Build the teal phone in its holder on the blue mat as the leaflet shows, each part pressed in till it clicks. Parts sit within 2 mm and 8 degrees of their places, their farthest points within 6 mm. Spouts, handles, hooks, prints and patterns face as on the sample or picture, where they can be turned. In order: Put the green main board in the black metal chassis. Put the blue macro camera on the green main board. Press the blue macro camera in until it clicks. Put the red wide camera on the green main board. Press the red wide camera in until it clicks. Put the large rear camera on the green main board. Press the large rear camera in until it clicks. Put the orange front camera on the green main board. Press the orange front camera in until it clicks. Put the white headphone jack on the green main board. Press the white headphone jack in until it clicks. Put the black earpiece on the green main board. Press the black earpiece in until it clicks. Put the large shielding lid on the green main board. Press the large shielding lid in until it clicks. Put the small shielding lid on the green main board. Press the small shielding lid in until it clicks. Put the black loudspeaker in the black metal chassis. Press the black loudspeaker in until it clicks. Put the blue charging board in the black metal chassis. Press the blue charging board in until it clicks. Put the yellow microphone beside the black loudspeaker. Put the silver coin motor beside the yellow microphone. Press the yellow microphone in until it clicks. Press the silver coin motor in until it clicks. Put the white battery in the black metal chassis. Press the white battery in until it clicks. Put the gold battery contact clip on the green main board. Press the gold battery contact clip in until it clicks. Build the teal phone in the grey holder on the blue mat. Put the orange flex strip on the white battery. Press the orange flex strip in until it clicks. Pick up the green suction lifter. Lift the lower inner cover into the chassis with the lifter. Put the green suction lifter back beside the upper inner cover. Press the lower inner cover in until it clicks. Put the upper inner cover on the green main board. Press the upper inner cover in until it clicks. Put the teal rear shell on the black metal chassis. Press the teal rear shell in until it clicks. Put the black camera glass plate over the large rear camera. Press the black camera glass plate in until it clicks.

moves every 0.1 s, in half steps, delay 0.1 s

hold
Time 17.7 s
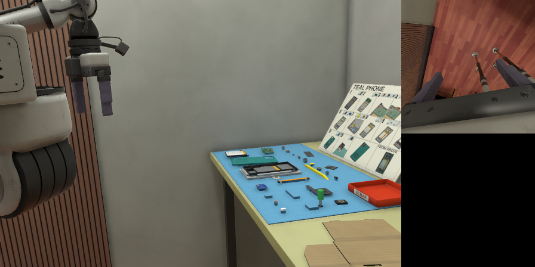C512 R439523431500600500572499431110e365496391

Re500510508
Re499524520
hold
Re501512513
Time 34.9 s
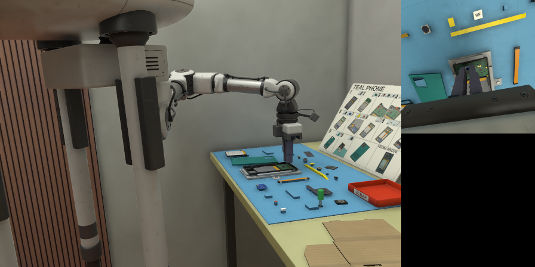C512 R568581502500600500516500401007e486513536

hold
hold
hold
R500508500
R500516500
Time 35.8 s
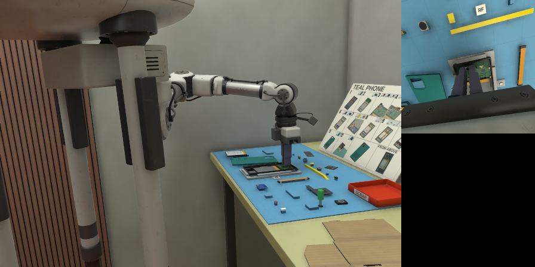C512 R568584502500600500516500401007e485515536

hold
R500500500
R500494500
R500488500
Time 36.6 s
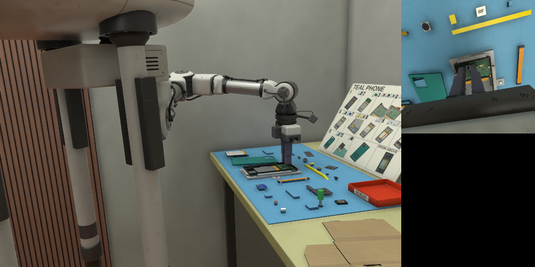C512 R568582502500600500516500401012e485515536

R501500502
hold
R500504500e502496499
R500508500e502496499
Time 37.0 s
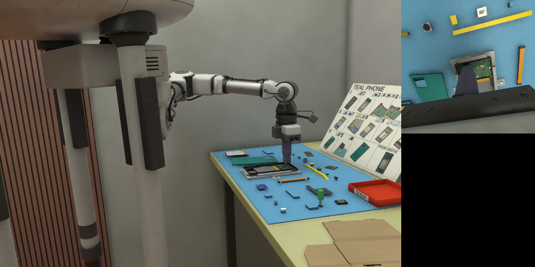C512 R568582503500600500516500401000e485515536

hold
hold
hold
R500516500
R500528500
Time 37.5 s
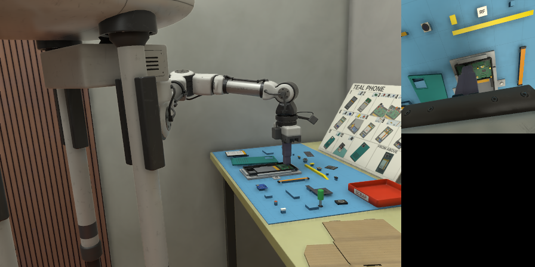C512 R568583503500600500516500401000e485514536

R500534500
R500534500
R500520500
R500506500
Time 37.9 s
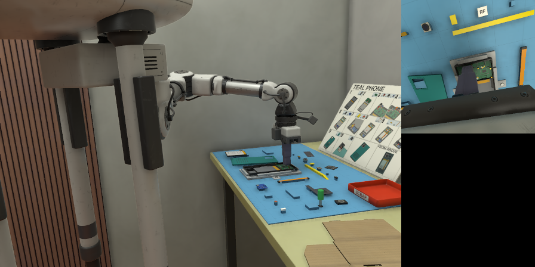C512 R568583503501600500516500401000e485515536

R500502500
hold
hold
hold
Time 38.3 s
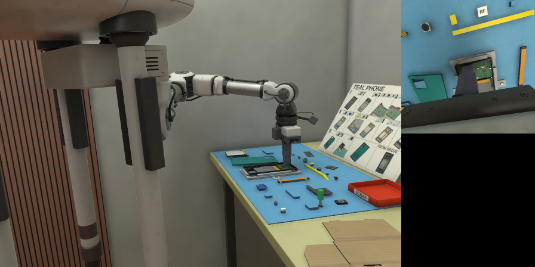C512 R568583503500600500516500401000e485515536

R500494500
R501488504500498500519
R505484522e494486499
R511484548500500500500
R516486582
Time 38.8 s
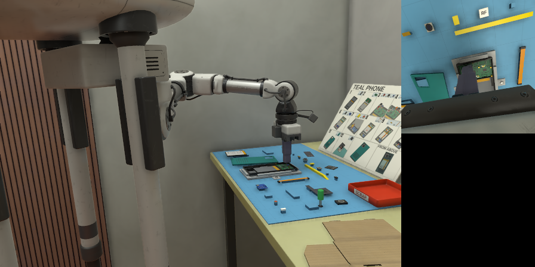C512 R569581504500600500517500401002e485514536

R522488609
R524490624e500508502
R526494624e513506499
R526498624e517510498
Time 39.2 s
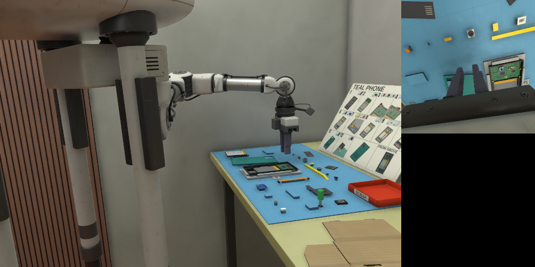C512 R573579524500600499516499401019e484515537

R526504624e528516497
R526508626e536520495
R525510622e546520491
R521508598502502500500e544514488
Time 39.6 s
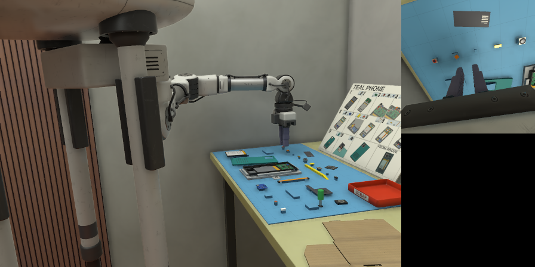C512 R578579550500600499516499401019e489518536

R516504568
R510500535
hold
hold
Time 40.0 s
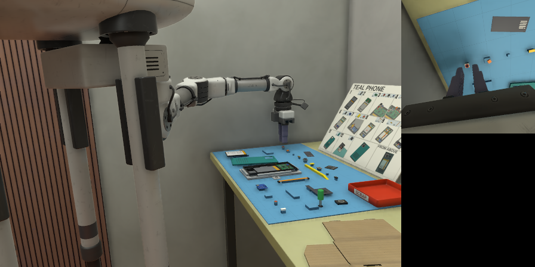C512 R581580565499600499515499401019e497520534

R500500500
hold
R500512500
R498522500500498498500
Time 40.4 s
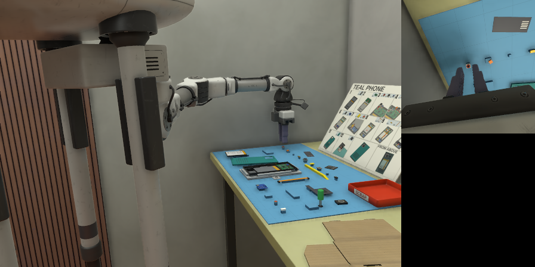C512 R581581565500600500516500401019e497521534

R498526500
R498522500
R500514498
R500510500
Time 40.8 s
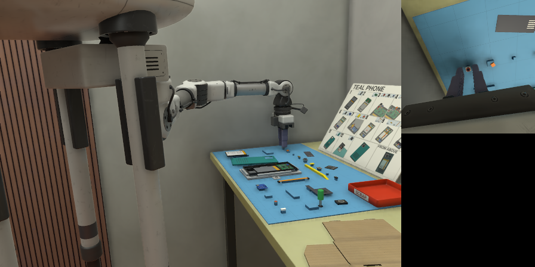C512 R581585565500600500516500401019e496523535

R500504500
hold
R500500500500500500489
hold
hold
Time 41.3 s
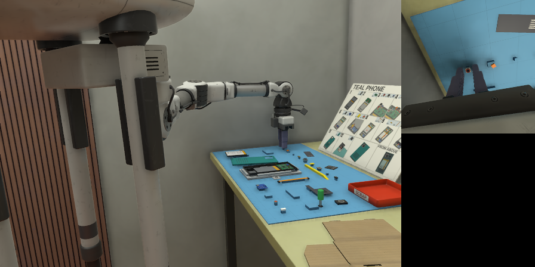C512 R580586565500600500516500401019e495523535

hold
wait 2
R500484500500500500497
R499468496500502500500
R495468478500516500500
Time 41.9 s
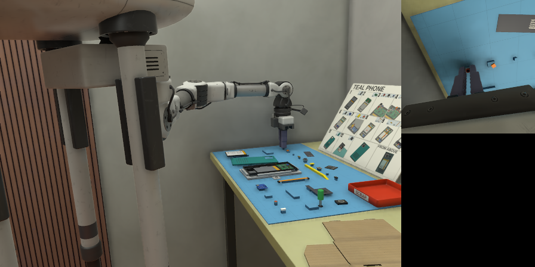C512 R580585565500600500516500401009e496523535

R487478453500534502500e472482505
R479486420500560502500e456482510
R471488396500578500500e452478511
R468492383500588500500
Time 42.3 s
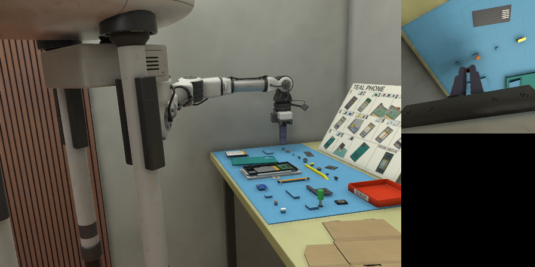C512 R578580556500600500494500400009e491519536

R466496380500590502500
R468500381500592502500e472498505
R466504380500592502500e476500504
R466506380498590501500e485500502
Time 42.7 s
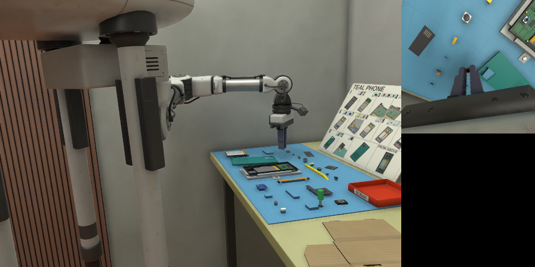C512 R571579529500600501430501428009e481517538

R468512383498586501500e493508502
R474512405498572501500e500510502
R482510432498552500500e504512501
R492506467500528500500e502504500
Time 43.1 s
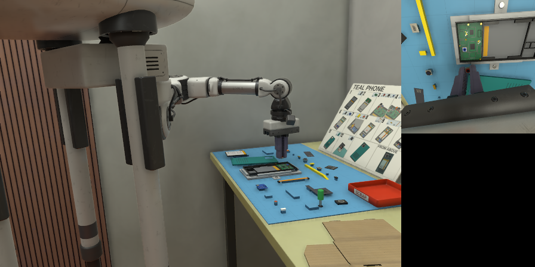C512 R565581508500600500403500476009e480519538

R497502489
hold
R500500500
hold
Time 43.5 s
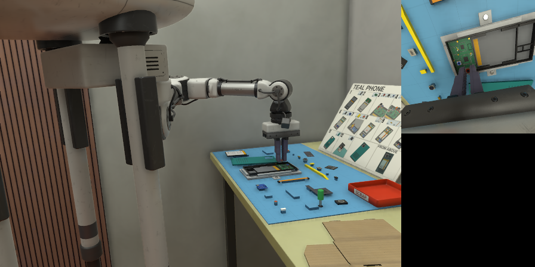C512 R564581505500600500401500484009e480519538

R500508500
R500514500
R500514500
R500508498500500500505
hold
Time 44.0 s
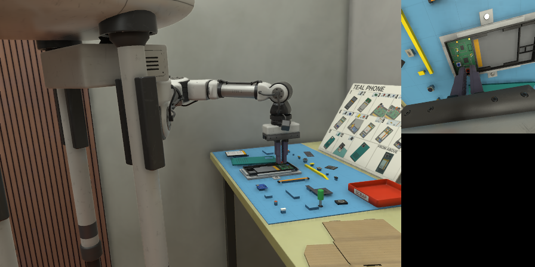C512 R564583505500600500401500484009e481520538

R500502500
hold
hold
hold
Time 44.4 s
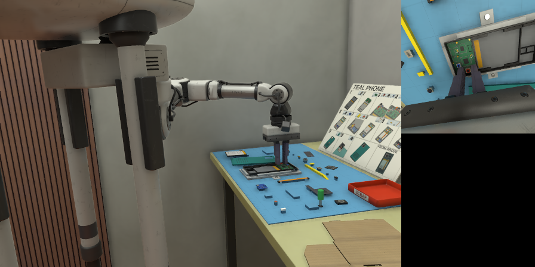C512 R564584505500600500401500484014e481520538

hold
R500494500
R500490500
hold
R500496500500500500486
